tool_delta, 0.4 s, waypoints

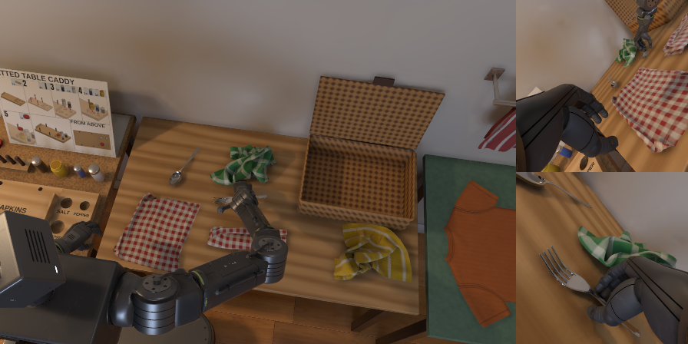R -58 1407 610, 0 100 0, -11 0 99, 21, tips 13 22 104, 18 56 105, 3 56 105, -11 56 102, -23 58 92. L -498 1274 414, 14 96 23, -52 27 -81, 29, tips 13 -18 104, 18 -60 105, 3 -60 106, -10 -60 103, -23 -62 92. Base. Camera 1420, 1 89 45, 100 -1 0

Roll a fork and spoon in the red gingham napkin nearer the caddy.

R500500500500500500488t500505500i500492500m500492500r500493500l500492500 L500500500500500500499t500500500i500500500m500500500r500500500l500500500 B500500500
